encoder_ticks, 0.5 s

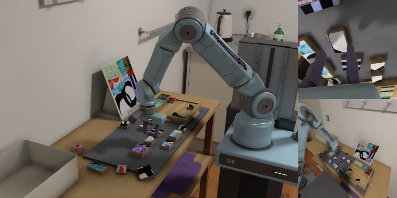R joints 49 40 -32 124 37 33 57, 175 -402 61, -1 0 -100, -4 -100 0, 40. Torso joints 546. Camera 1424 166 757, -85 -38 -37, -42 91 3
2609,2508,1684,3454,2471,2421,2702,40,546

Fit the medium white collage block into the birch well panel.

2631,2522,1713,3456,2505,2394,2681,40,546
